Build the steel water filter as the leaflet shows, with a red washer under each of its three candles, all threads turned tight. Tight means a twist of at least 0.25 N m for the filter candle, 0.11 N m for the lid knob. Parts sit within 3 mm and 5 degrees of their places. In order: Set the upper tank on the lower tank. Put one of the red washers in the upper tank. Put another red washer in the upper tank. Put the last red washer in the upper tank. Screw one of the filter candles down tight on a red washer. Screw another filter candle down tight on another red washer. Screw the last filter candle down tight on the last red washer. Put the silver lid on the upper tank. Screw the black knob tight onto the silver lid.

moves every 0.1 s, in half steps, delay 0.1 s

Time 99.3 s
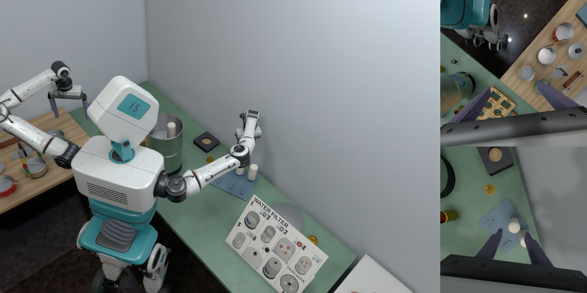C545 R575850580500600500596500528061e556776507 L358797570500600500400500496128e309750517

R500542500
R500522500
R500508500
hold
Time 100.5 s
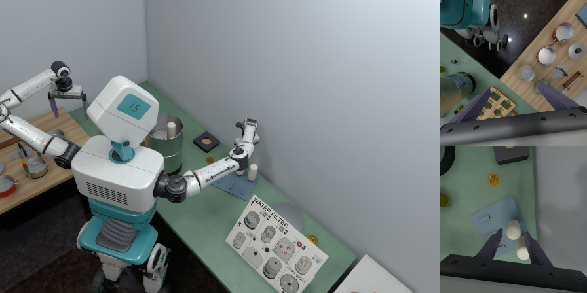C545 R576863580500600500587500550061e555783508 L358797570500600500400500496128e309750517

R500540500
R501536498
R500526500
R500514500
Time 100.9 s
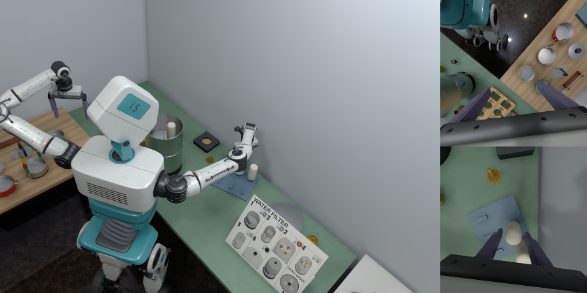C545 R576871580500600500585500552061e555787509 L358797570500600500400500496128e309750517

hold
hold
R500500500500500500476
hold
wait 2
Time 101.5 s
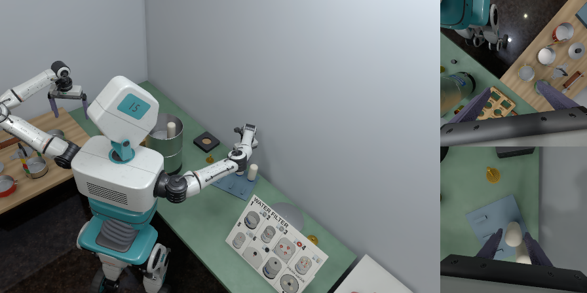C545 R576872580500600500585500552061e555788510 L358797570500600500400500496128e309750517

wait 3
R500500500500500500492
hold
hold
R500480500
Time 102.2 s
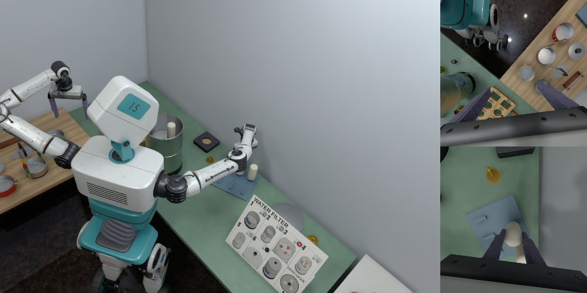C545 R576872580500600500585500552044e555788510 L358797570500600500400500496128e309750517

R500458500e501474496
R500430500e504460495
R497410500500496500500
R482398504500486500500
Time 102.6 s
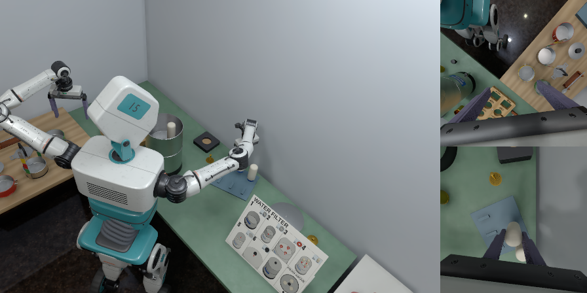C545 R576861580500600500585500553044e555783509 L358797570500600500400500496128e309750517

R463396504500476500500
R445398505500462500500
R434400506500452500500
R425406507500446500500
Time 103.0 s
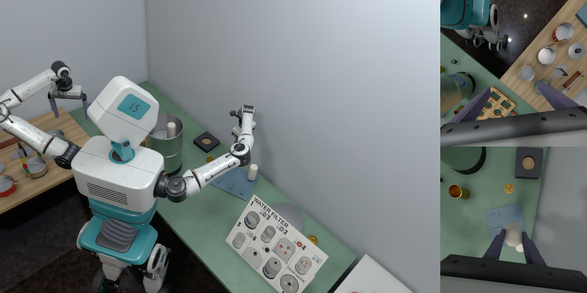C545 R567839581500600501571499570044e555773506 L358797570500600500400500496128e309750517

R419410510499442502500
R413414510499440502500
R410418511500438500500
R409424509500434500500e468460521
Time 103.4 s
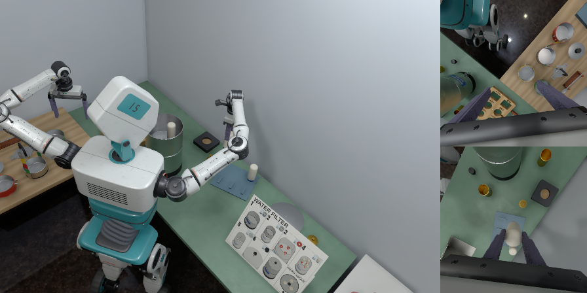C545 R548819583500600501534499594044e552764508 L358797570500600500400500496128e309750517

R406426510499432502500
R405428511500432500500
R402432512500430500500
R397436511500428500500
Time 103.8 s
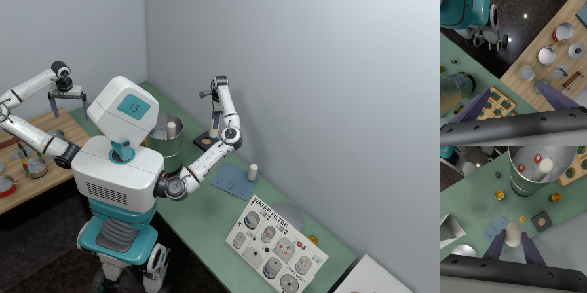C545 R528803585500600500482500598044e544756513 L358797570500600500400500496128e309750517

R395440511500426500500
R395444511500424500500
R392450511500422500500e427462529
R389458512500420500500e418464527
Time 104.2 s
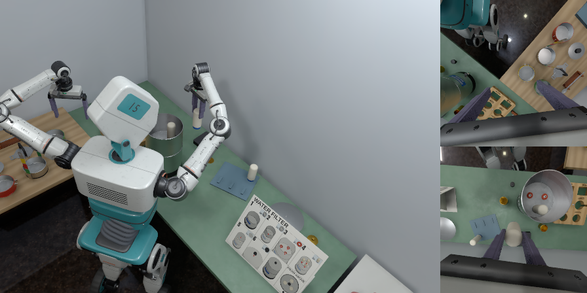C545 R505791588500600500432500573044e532750521 L358797570500600500400500496128e309750517

R388464513500418500500e415478530
R384478515500416500500e414492532
R382492514500416500500e412500530
R389514512500420500500e423512526
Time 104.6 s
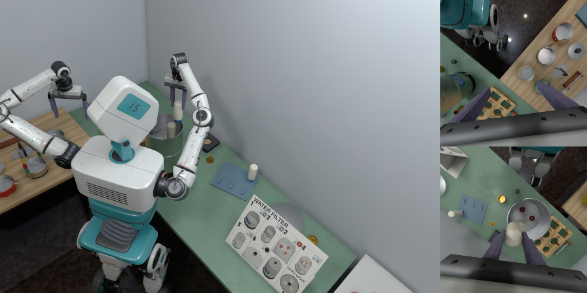C545 R479784590500600500402500519044e513745527 L358797570500600500400500496128e309750517

R399534512502426501500e439520523
R416560510500438503500e463528522
R435582508499452502500
R458598505500468500500
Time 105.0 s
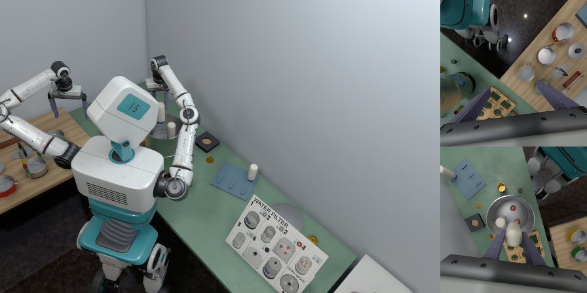C545 R459794593500600500405500468044e499749533 L358797570500600500400500496128e309750517

R475606503500482500500
R489596501502492501500
R497580500
R501558498
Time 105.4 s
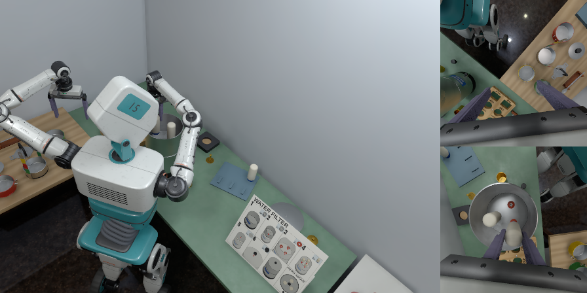C545 R454816593500600500410500456044e502758537 L358797570500600500400500496128e309750517

R501540498
R500518500
R500504500
hold
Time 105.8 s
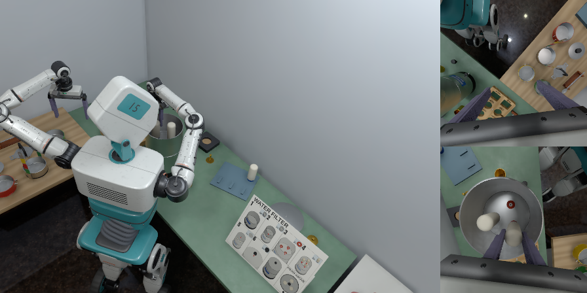C545 R454823593500600500410500456044e505763538 L358797570500600500400500496128e309750517

hold
R501500498
R500504497498498499500
R500506497
R501508498
R501508498
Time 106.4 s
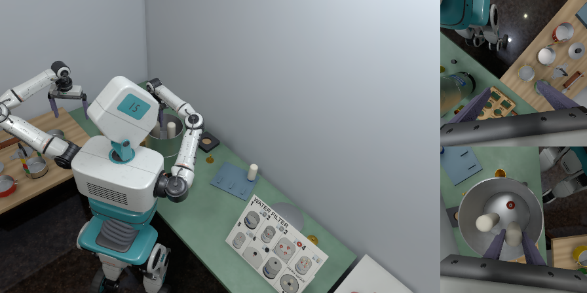C545 R454824593500600499410500455044e504763538 L358797570500600500400500496128e309750517

R500508500
R500508500
R500510500
R500510500
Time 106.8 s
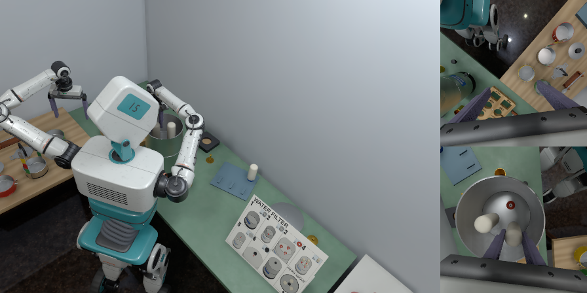C545 R454827593500600500410500455044e505764538 L358797570500600500400500496128e309750517

R500508500
R500506500
hold
hold
R500504500500544500500
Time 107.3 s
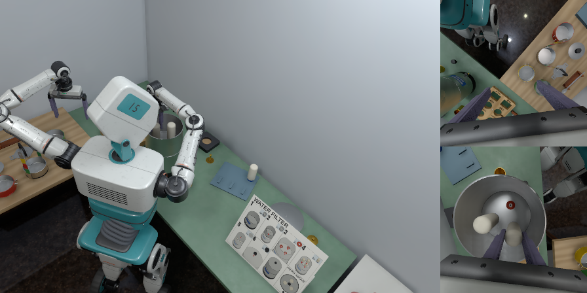C545 R454828593500600500410500455044e505765538 L358797570500600500400500496128e309750517

R500504500500590500500
R500504500500606500500e498486496
R500504500500606500500
R498504499500606500500
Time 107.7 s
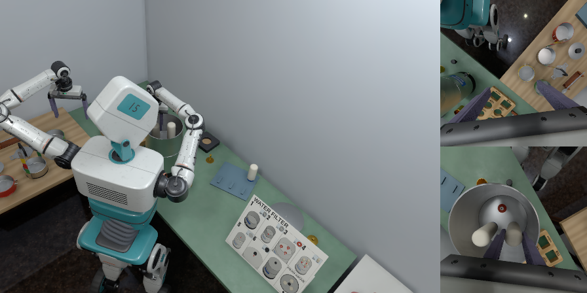C545 R454828593500600499400500506044e505763538 L358797570500600500400500496128e309750517

R498504499500608500500
R500504500500608500500
R500504500500606500500e495484496
R499504502500606500500
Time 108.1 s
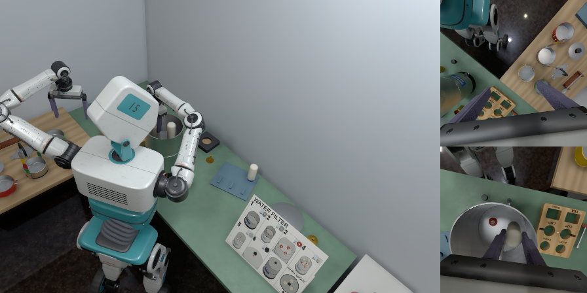C545 R454828593500600500435500576044e504761537 L358797570500600500400500496128e309750517

R499504502501606498500
R499504502501606498500
R499504502500608500500
R499504502500608500500
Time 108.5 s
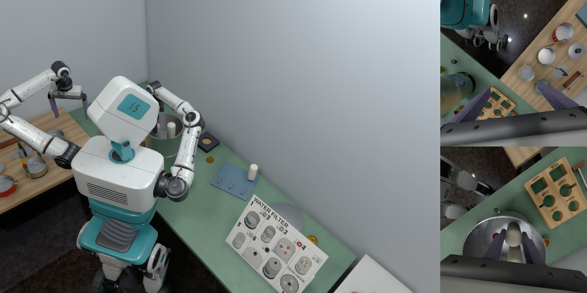C545 R453828593499600500508500600044e503758536 L358797570500600500400500496128e309750517

R499504502498606499500e487484494
R499504502498606499500
R499504502498606499500
R500504500498606499500
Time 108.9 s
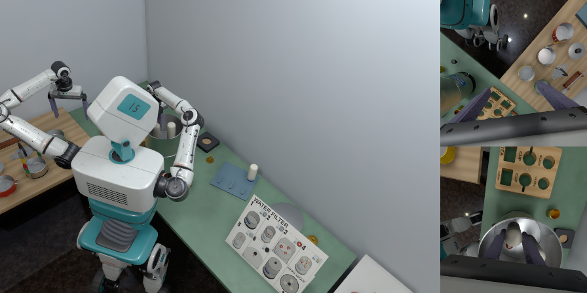C545 R454828593500600500577500564044e501754535 L358797570500600500400500496128e309750517

R500504500498606499500
R500504500498606499500e482482494
R502504501498606499500
R500504500498606499500
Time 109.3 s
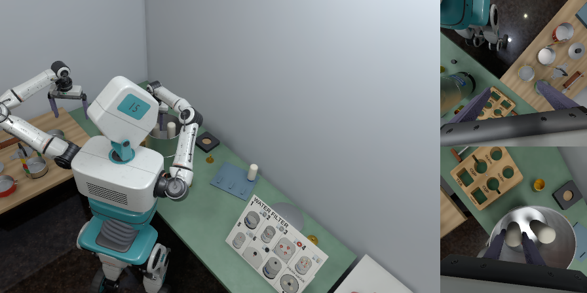C545 R454828593500600500599500490044e499751534 L358797570500600500400500496128e309750517

R500504500498606499500
R500504500498606499500
R500504500498606499500e493500499
R500504500498606499500
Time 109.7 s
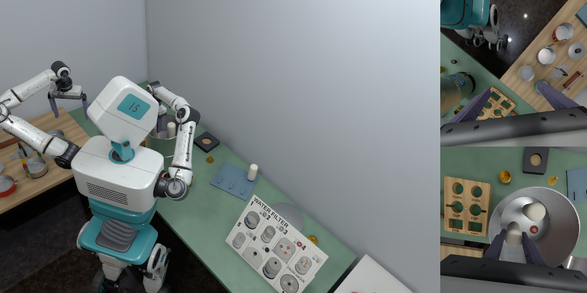C545 R454828593500600500562500421044e496747532 L358797570500600500400500496128e309750517

R500504500498606499500e498502499
R500504500500606500500
R500506500500598500512
R500504500500562500500
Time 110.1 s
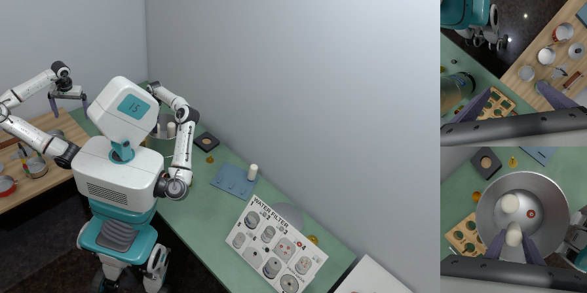C545 R454828593500600500487500401044e496747532 L358797570500600500400500496128e309750517

hold
R500504500500504500500
R500502500500494500500
R500500500500458500500
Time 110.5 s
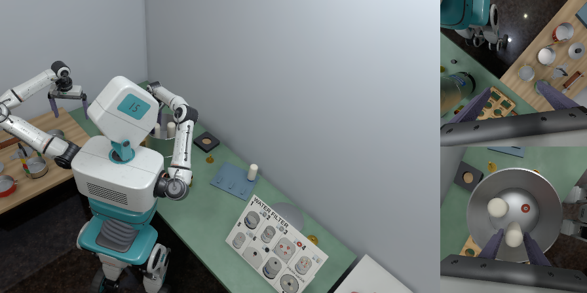C545 R454829593500600500460500408056e494746531 L358797570500600500400500496128e309750517

R502498501500418500500
R500498503499402502500
R500500503500400500500
R499500502500400500500
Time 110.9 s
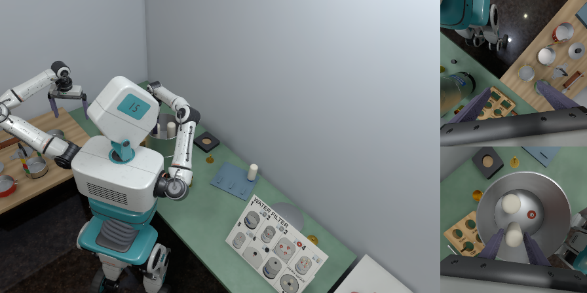C545 R454828593500600500509500400056e497749533 L358797570500600500400500496128e309750517

R499500502500398500500
R499500502500398500500
R499500502500400500500
R499500502500400500500e505510504
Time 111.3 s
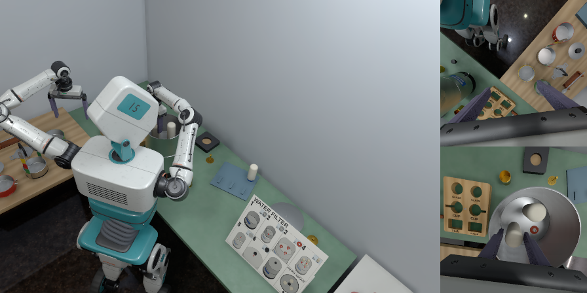C545 R454829594500600500576499435056e499753535 L358797570500600500400500496128e309750517

R500500500500400500500
R498500499500400500500
R497500500500398500500
R499502502500398500500
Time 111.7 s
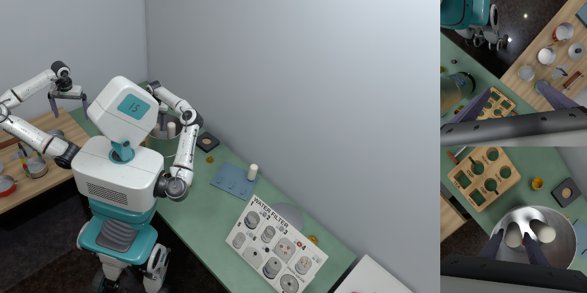C545 R454828594500600500600500504056e501755536 L358797570500600500400500496128e309750517

R500500500500400500500
R498500499499400502500
R498500499499400502500
R500502500500400500500
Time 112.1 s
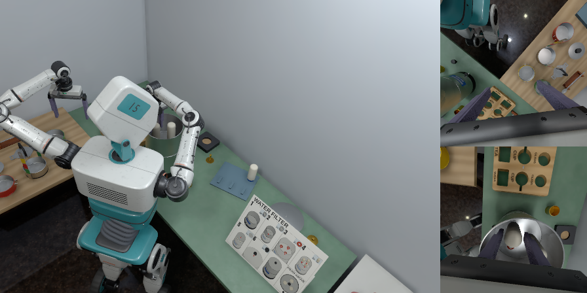C545 R453828594500600500569500572056e503759537 L358797570500600500400500496128e309750517

R501500498500398500500e504506501
R500500497500398500500
R501500498500400500500
R500500500500400500500
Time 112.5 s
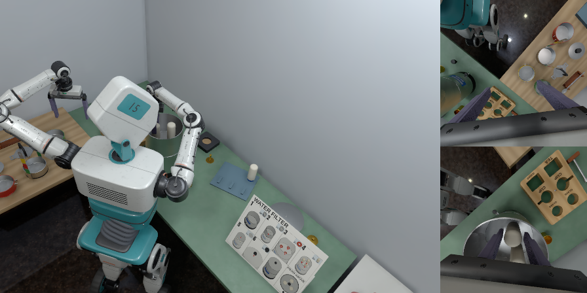C545 R453828593500600500499500600056e504761537 L358797570500600500400500496128e309750517

R502500501500400500500
R501500498500400500500
R501500498500406500500
R500500500500440500500
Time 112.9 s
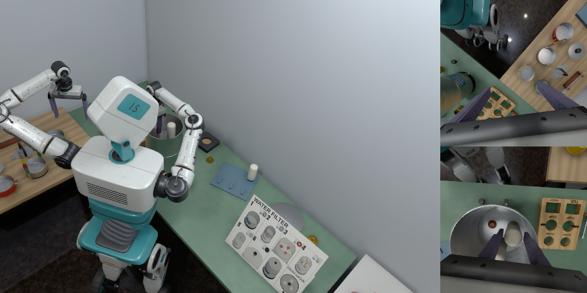C545 R454828593500600500431500572056e505764538 L358797570500600500400500496128e309750517

hold
hold
R500500500500500500481
hold
hold
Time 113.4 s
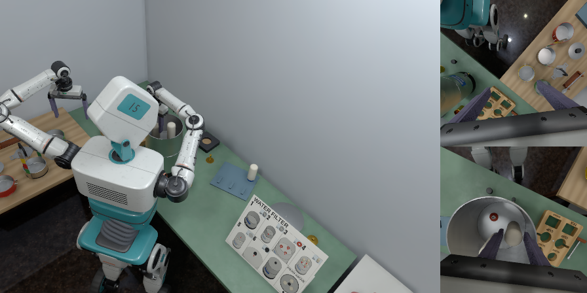C545 R454828593500600500414500552056e505765538 L358797570500600500400500496128e309750517

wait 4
R499500502500500500492
hold
hold
R500500500500542500500
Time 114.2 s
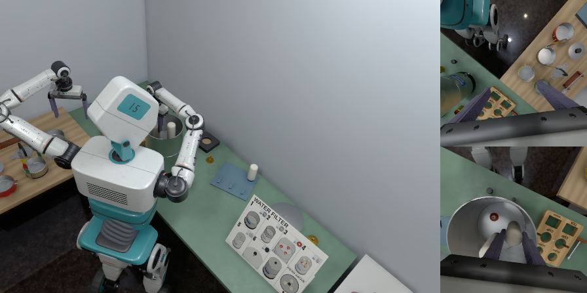C545 R454828593500600500414500552044e505765538 L358797570500600500400500496128e309750517

R500502500500586500500e497486498
R499502502500600500500
R499502502500600500500
R499502502500602500500
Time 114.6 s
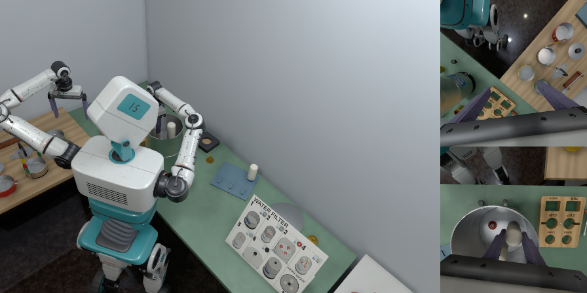C545 R454829593500600500450500586044e505763538 L358797570500600500400500496128e309750517

R499502502500602500500
R499502502500600500500
R499502502500600500500
R499502502500602500500e491482495
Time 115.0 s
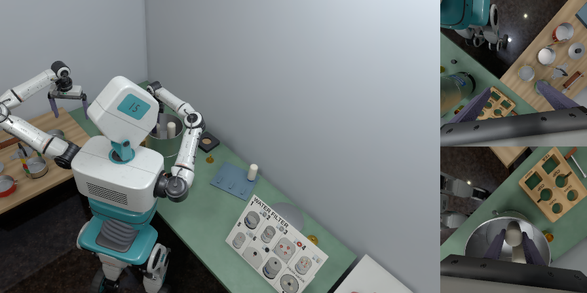C545 R454829593500600500523500597044e504761537 L358797570500600500400500496128e309750517

R498502503500602500500
R498502503500600500500
R498502503500600500500
R499502504500602500500
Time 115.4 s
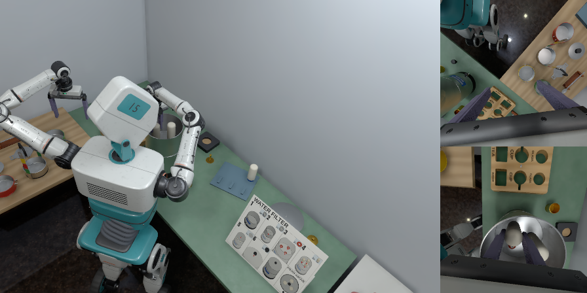C545 R454829593500600500584500554044e503757536 L358797570500600500400500496128e309750517

R499502504500602500500
R500502503500600500500
R500502503500600500500
R500502503500602500500e485482493
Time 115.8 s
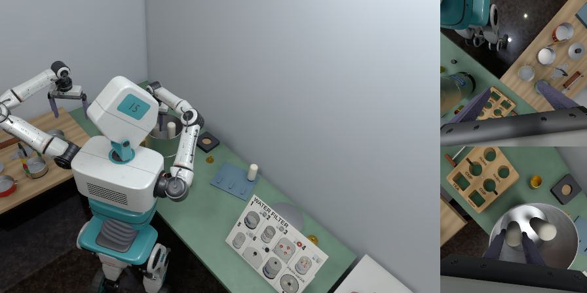C545 R454829593500600500598500481044e501755535 L358797570500600500400500496128e309750517

R500502503500602500500
R500502503500602500500
R500502503500600500500
R500502503500600500500
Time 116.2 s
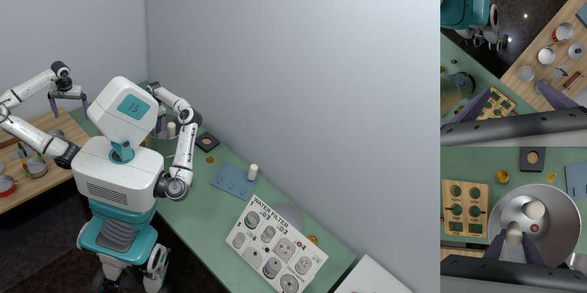C545 R454829593500600500558500418044e499751534 L358797570500600500400500496128e309750517

R500502503500602500500
R502502501500602500500
R502502501500594500512
R502502501498558499500
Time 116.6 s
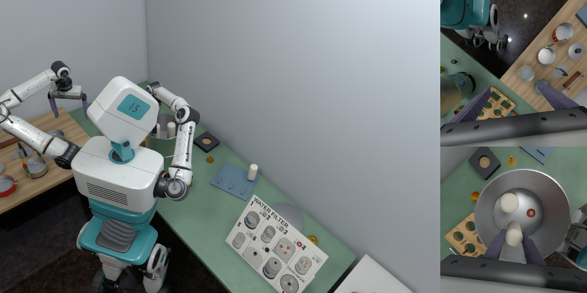C545 R454829593500600500485500401044e496748532 L358797570500600500400500496128e309750517

R502502501500520500500
hold
hold
hold
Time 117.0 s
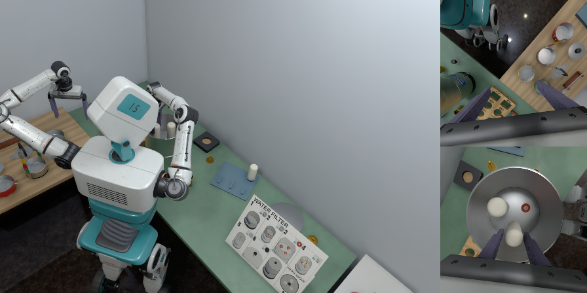C545 R454829593500600500460500408056e495747532 L358797570500600500400500496128e309750517

R498498499498494499500
R500498500498458499500
R500500500500420500500
R500500500500402500500e513508503
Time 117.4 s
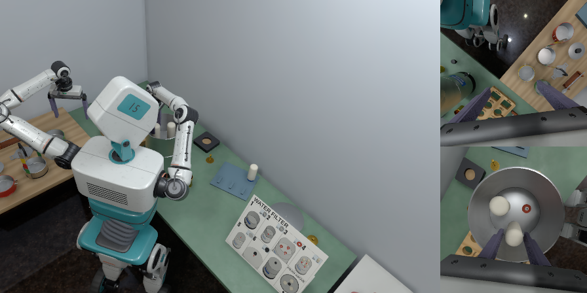C545 R454829593500600499473499404056e495748532 L358797570500600500400500496128e309750517

R500500500500398500500
R500500500500398500500
R500500500499400502500
R500500500500400500500
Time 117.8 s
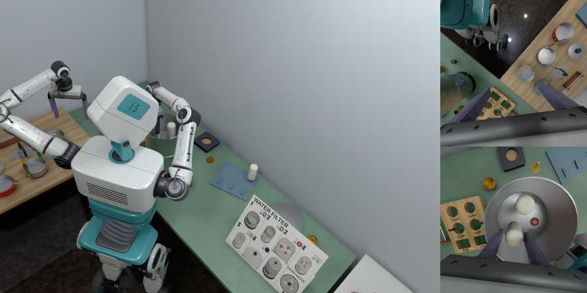C545 R454829593501600500546499411056e498751534 L358797570500600500400500496128e309750517

R500500500500400500500
R500500500500400500500
R500500500500400500500
R500500500500398500500
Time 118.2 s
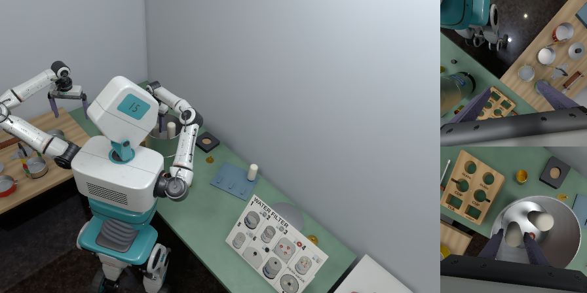C545 R454829593501600500594499467056e500754535 L358797570500600500400500496128e309750517

R500502500499398502500e508510503
R500500500499400502500
R500500500500400500500
R500500500500400500500
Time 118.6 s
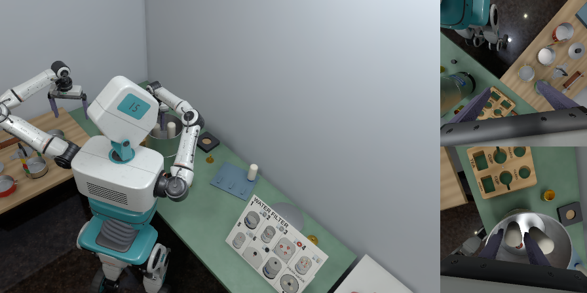C545 R454829593500600500591500542056e502757536 L358797570500600500400500496128e309750517

R500500500500400500500
R500500500500400500500
R500500500500398500500
R500500500499398502500
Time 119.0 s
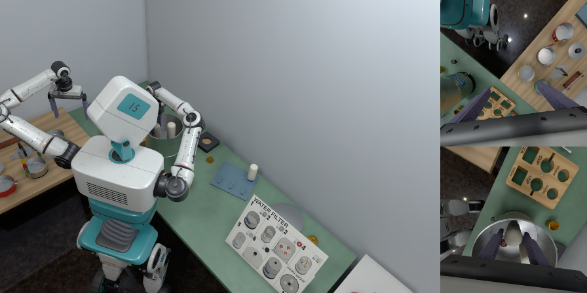C545 R454829593500600500537500593056e504760537 L358797570500600500400500496128e309750517

R500502500499400502500
R499500502500400500500
R500500500500400500500
R500500500500400500500e500504500
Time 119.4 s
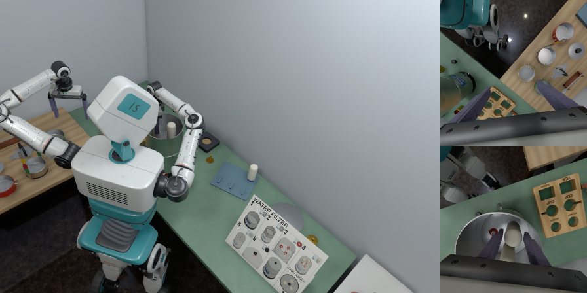C545 R454829593500600500463500593056e505763538 L358797570500600500400500496128e309750517

R500500500500406500500
R500500500500440500500
hold
hold
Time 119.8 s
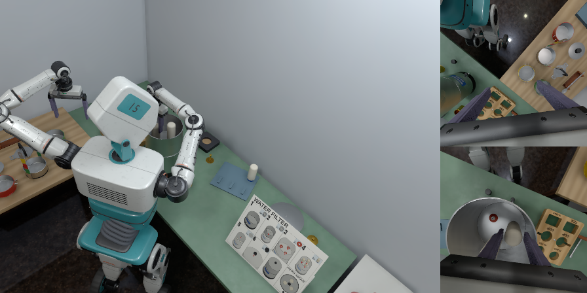C545 R454829593500600500415500553056e505764538 L358797570500600500400500496128e309750517

R500500500500500500481
hold
hold
hold
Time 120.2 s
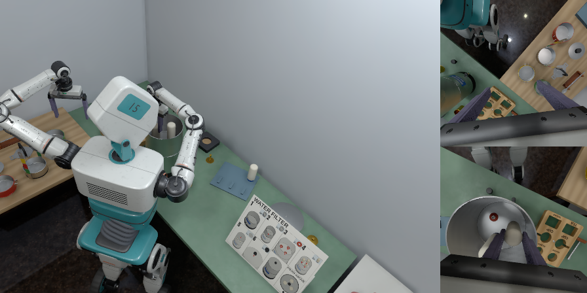C545 R454829593500600500414500552044e505764538 L358797570500600500400500496128e309750517

hold
hold
R500500500500542500492
R497502500500586500500
R497502500500600500500
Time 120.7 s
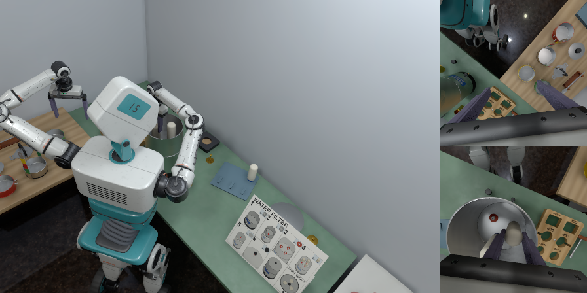C545 R454829593500600500421500562044e505764538 L358797570500600500400500496128e309750517

R497502500500600500500
R499502502500600500500
R499502502500602500500
R499502502500602500500e492482497
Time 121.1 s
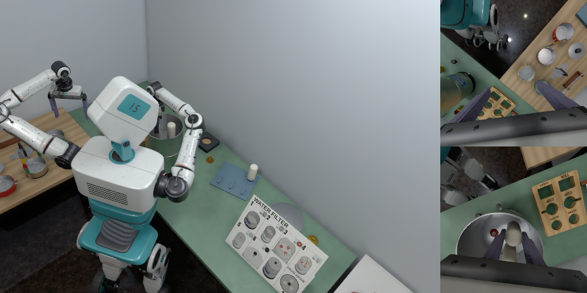C545 R454829593500600500485500599044e505762538 L358797570500600500400500496128e309750517

R499502502500600500500
R498502503500600500500
R498502503498602499500
R498502503498602499500
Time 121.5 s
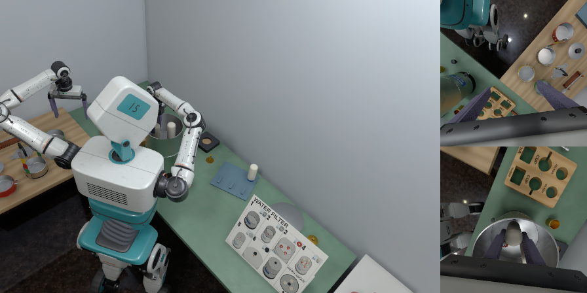C545 R454829593500600500558500582044e504759537 L358797570500600500400500496128e309750517

R498502503500602500500
R499502504500600500500
R499502504500600500500
R499502504500602500500e487482494
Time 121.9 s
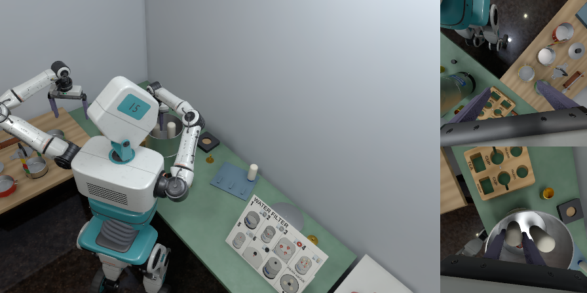C545 R454829593500600500598500519044e502757536 L358797570500600500400500496128e309750517

R500502503500602500500
R500502503500602500500
R500502503500602500500
R500502503498600499500
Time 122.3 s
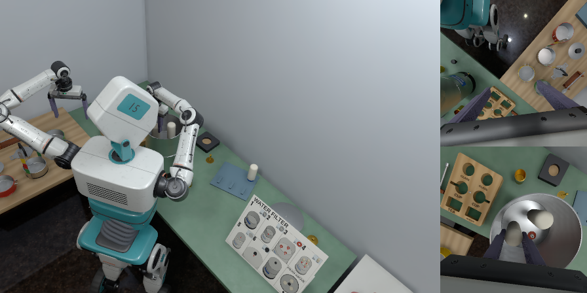C545 R454829593500600500584500446044e500753535 L358797570500600500400500496128e309750517

R500502503498600499500
R500502503498602499500
R502502501498602499500
R502502501498602499500
